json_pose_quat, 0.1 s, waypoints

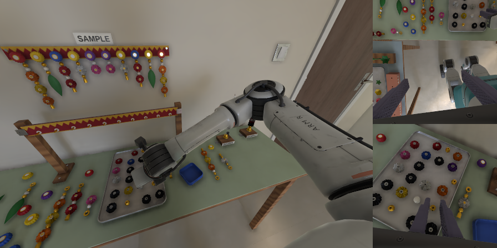R 483 -44 57, 49 8 -87, 17 -99 0, 24. L 260 267 378, 0 0 -100, 0 -100 0, 128. Head -26 33. Camera 150 -38 512, 75 -36 -55, -43 -90 0
{"right": {"position": [0.483, -0.044, 0.057], "rotation": [0.020, -0.963, -0.083, -0.257], "gripper": 0.024}, "left": {"position": [0.260, 0.267, 0.378], "rotation": [0.000, -1.000, 0.000, 0.000], "gripper": 0.128}, "head": [-0.446, 0.583]}

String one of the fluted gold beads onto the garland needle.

{"right": {"position": [0.484, -0.044, 0.056], "rotation": [0.022, -0.962, -0.084, -0.257]}, "left": {"rotation": [0.000, -1.000, -0.003, 0.000]}, "head": [-0.443, 0.583]}
